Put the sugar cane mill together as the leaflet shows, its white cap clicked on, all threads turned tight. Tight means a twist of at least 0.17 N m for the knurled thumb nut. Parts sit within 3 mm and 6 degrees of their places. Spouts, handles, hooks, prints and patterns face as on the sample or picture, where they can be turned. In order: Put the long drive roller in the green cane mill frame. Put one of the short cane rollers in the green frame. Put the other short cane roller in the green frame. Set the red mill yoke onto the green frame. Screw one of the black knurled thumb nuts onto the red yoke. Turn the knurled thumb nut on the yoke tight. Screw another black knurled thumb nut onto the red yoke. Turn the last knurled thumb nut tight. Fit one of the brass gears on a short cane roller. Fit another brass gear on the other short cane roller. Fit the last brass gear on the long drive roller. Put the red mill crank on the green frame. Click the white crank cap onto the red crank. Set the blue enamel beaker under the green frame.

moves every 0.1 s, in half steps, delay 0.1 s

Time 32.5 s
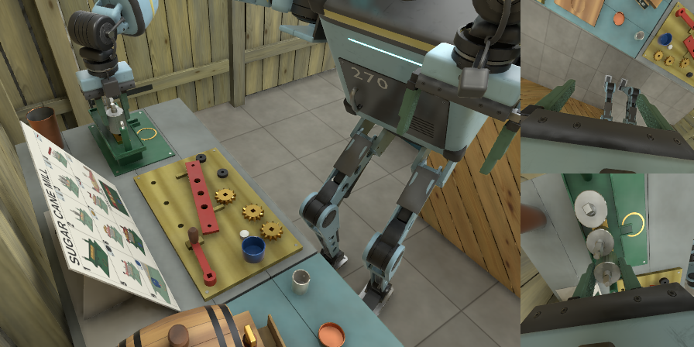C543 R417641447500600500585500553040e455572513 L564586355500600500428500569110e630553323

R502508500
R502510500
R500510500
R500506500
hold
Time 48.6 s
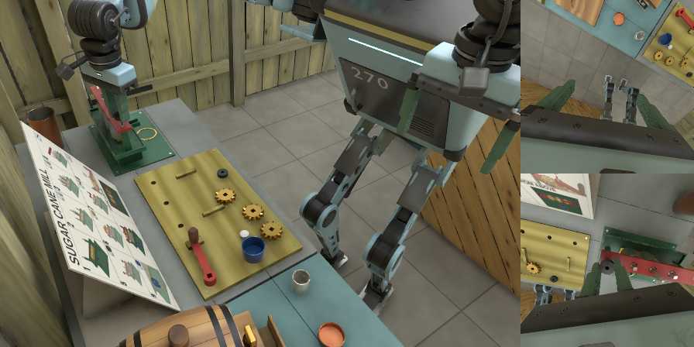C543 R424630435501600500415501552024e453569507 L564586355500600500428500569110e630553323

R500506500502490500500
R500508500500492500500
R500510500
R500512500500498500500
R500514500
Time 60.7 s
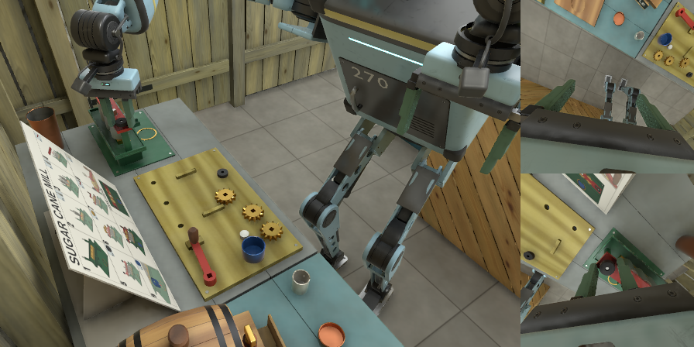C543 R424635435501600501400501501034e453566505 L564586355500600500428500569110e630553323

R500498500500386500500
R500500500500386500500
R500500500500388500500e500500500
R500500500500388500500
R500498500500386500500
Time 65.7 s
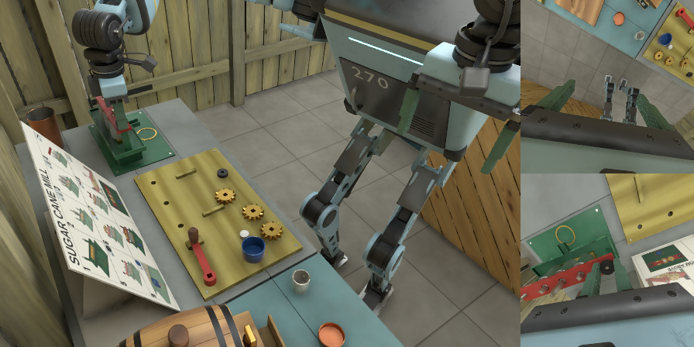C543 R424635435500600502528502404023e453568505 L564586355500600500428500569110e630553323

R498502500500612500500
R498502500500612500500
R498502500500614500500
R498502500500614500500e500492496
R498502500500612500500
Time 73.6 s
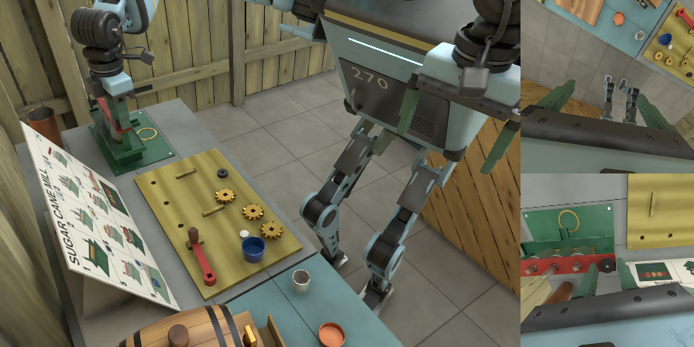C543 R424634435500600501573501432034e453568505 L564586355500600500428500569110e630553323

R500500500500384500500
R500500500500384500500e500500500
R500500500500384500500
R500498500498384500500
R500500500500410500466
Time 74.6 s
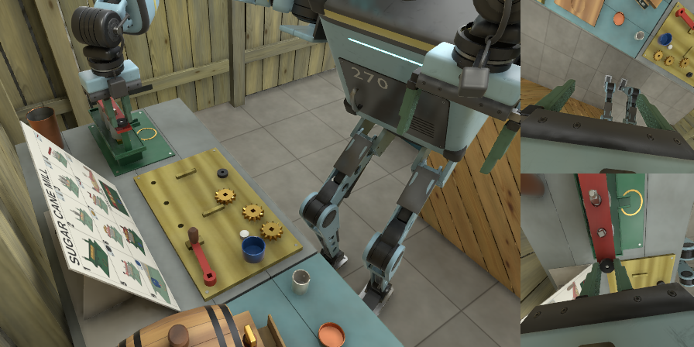C543 R424634435500600501582500558024e453570506 L564586355500600500428500569110e630553323

R500500500500604500500
R500500500500614500500
R500500500500616500500e500496498
R500500500500616500500
R500500500500616500500
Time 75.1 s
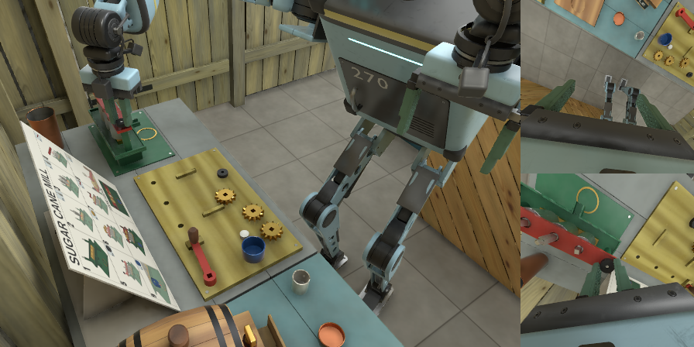C543 R424634435500600501593501464024e453568506 L564586355500600500428500569110e630553323

R500500500500616500500e500492496
R500500500500616500500
R500500500500616500500
R500500500500616500500
R500500500500616500500e500490496
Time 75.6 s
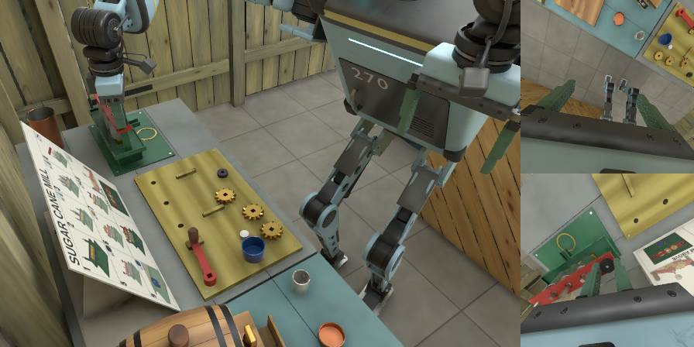C543 R424634435500600501511501401024e453567506 L564586354500600500428500569110e630553323

R500500500500590500500
R500500500500544500500
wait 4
R500502500
hold
R500504500
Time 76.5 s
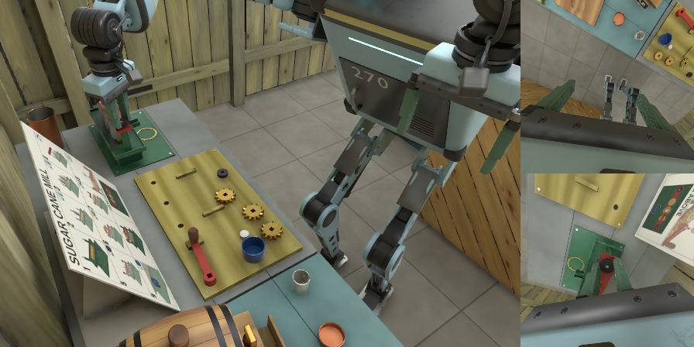C543 R424634435500600501461501408024e453566505 L564586355500600500428500569110e630553323

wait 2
R500504500500550500500
R500504500500598500500
R500504500500616498500
R500504500500620498500e500492496
R500504500502622498500
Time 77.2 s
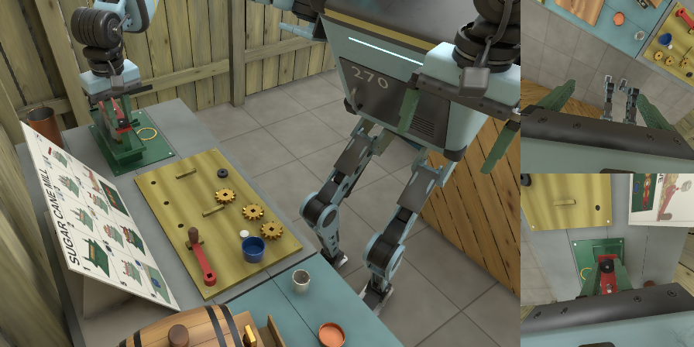C543 R424634435501600501419501442024e453567505 L564586355500600500428500569110e630553323

R500502500502614500500
R500502502500572500500
hold
R500502500500508498500
hold
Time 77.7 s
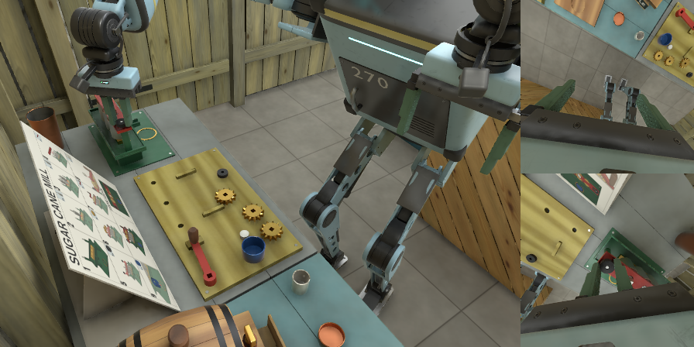C543 R424634435501600501401501513024e453566505 L564586354500600500428500569110e630553323

hold
R500502500500502500510
hold
hold
hold
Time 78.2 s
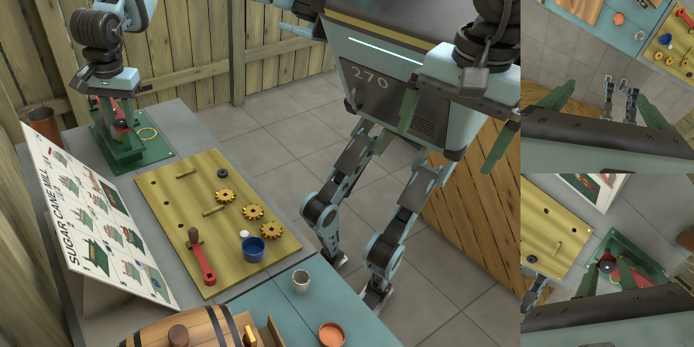C543 R424634435501600501401501515034e453566505 L564586355500600500428500569110e630553323

R500498500500492500500
R500500500500452500500
R500500500500418500466e500502500
R500500500500438500500
R500500500500476500500
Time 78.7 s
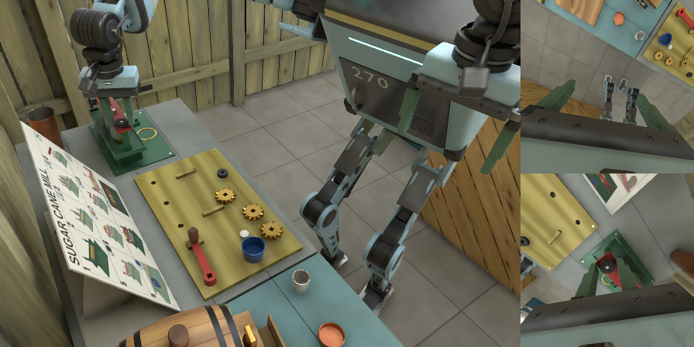C543 R424634435501600501402501482027e453566505 L564586355500600500428500569110e630553323

hold
R500500500500506500500
R500500500500546500500
R500500500500584500500e502490500
R500500500500568500500
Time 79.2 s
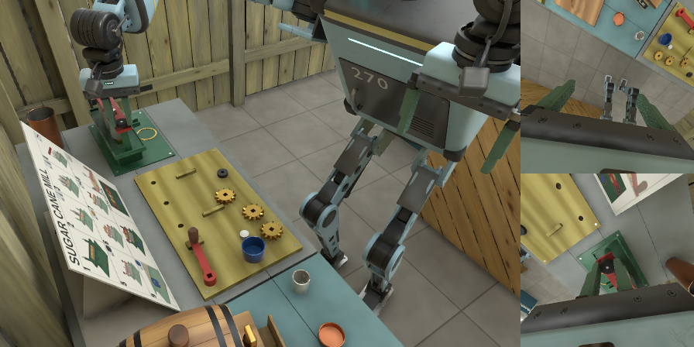C543 R424634435501600501401501485024e453566505 L564586355500600500428500569110e630553323

R500500500500528498500
hold
hold
R500498500500502500514
hold
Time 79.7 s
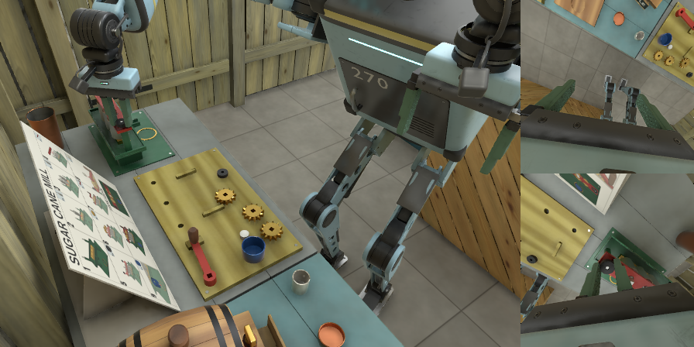C543 R424634435501600501401501514024e453565505 L564586355500600500428500569110e630553323

hold
hold
hold
hold
R502486500
R506470499500496500500
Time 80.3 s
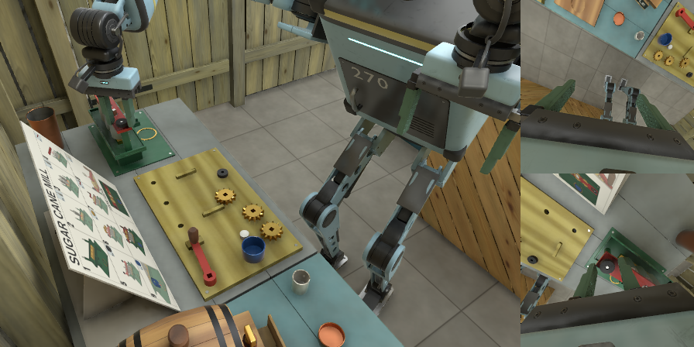C543 R424634435501600501401501515038e453565505 L564586355500600500428500569110e630553323

R527468495500486500500
R549480491500472500500
R572502485500458500500
R586524480500450500500
R593540479500448500500
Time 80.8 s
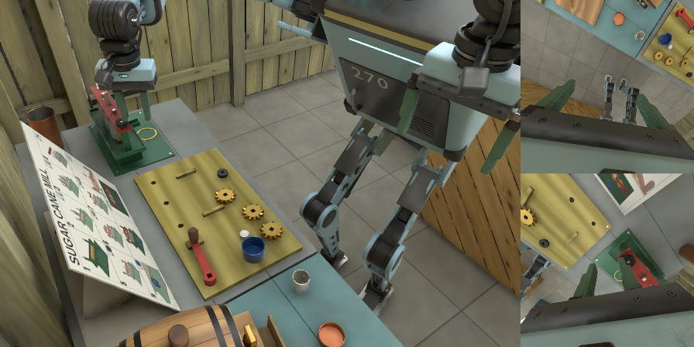C543 R436630432501600501400501490038e454563507 L564586355500600500428500569110e630553323

R590548481500448500500
R592552481498446500500e494508475
R593552479498446500500e493506469
R593552479498448500500e494504457
R590552481500448500500e493512453
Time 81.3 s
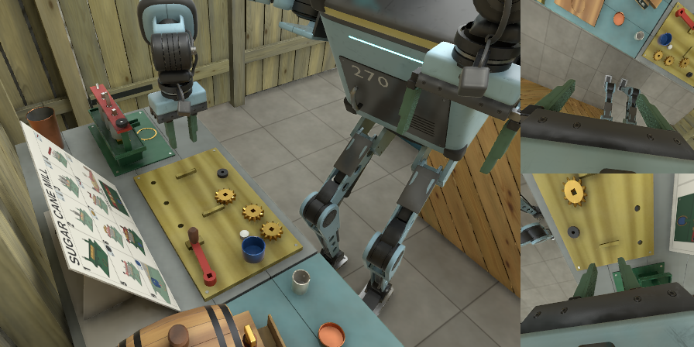C543 R462643427500600500418500443038e453565502 L564586355500600500428500569110e630552323

R586548482500450500500e493516449
R576544481498456500500e495512447
R551544489500472500500e496516457
R523536494500488500500e496514478
R506520499
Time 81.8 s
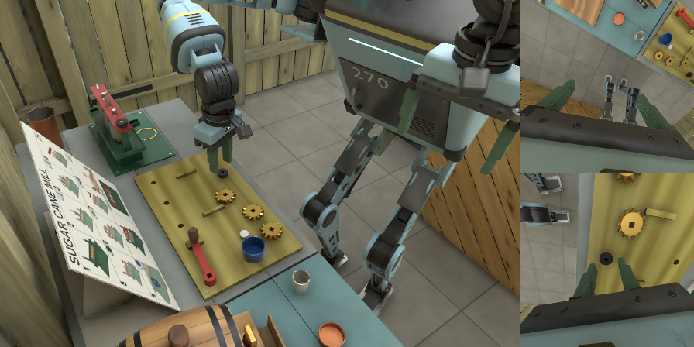C543 R481656423500600500444500417038e451569488 L564586354500600500428500569110e630553323

hold
hold
hold
R498508500
R498518500500498500500
R500520500
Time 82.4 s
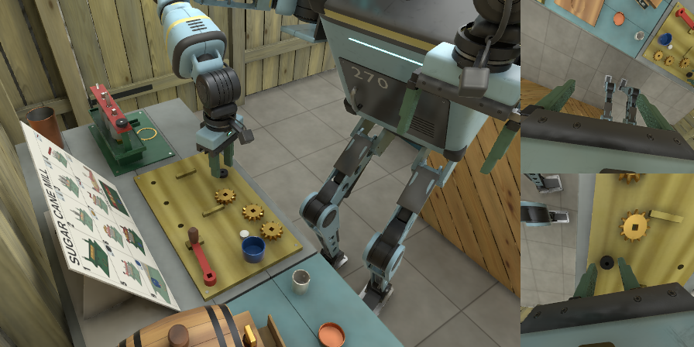C543 R481659423500600500444500417038e451570487 L564586355500600500428500569110e630553323

R500516500
R500510500
hold
hold
R500500500500500500462
hold
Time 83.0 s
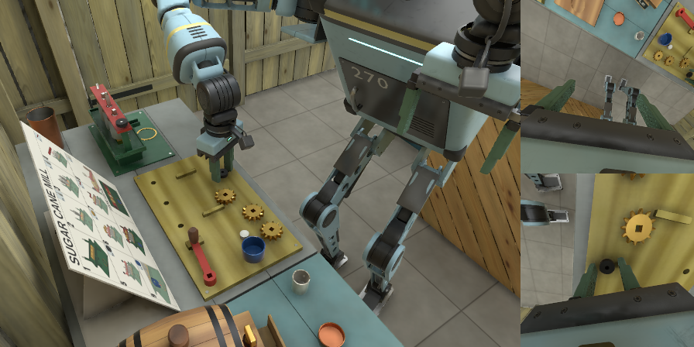C543 R481662423500600500445500416038e451572486 L564586355500600500428500569110e630553323

hold
hold
hold
hold
R500484500
R498466502500498500500
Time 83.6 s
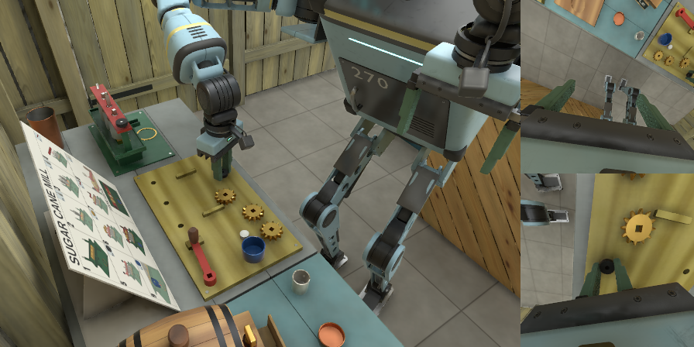C543 R481661423500600500445500416024e451572486 L564586355500600500428500569110e630553323

R485448509500478500500
R470442521500456500500e505468547
R455454530500436500500e506476559
R446470535500422500500e508490561
R442478536500416500500
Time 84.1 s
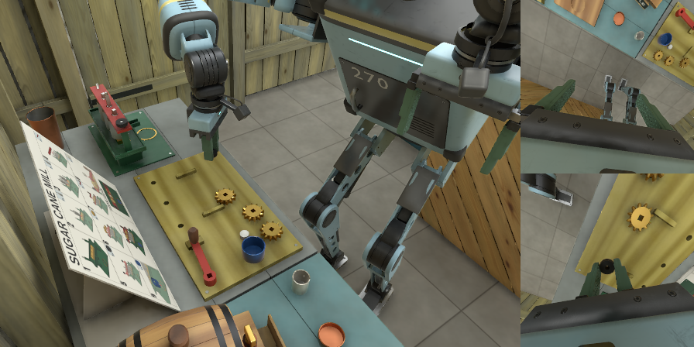C543 R473649428500600500480500402024e452566496 L564586355500600500428500569110e630553323

R442478536500414502500
R442478538500414502500e510518563
R442478538500414502500e511522553
R442480538500414502500e513510548
R442480536500414502500
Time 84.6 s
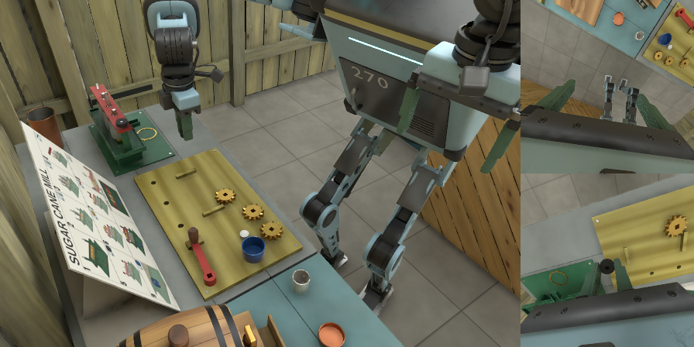C543 R457643438501600499556499417024e455570513 L564586355500600500428500569110e630552323

R442478536500414502500
R442478536500414502500
R442480538500414502500
R440478538500412500500
R440478540502410500500e510500521
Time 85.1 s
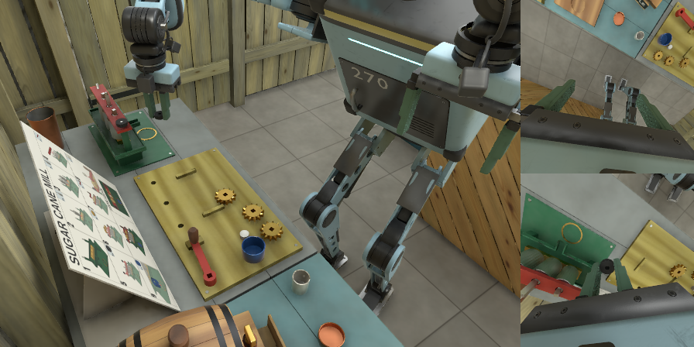C543 R441637448501600499599499483024e458572523 L564586355500600500428500569110e630553323

R440478540500410502500e508500517
R440478538500410502500e505510515
R440478540500410502500e505508511
R440480540502408502500
R440482538500410502500
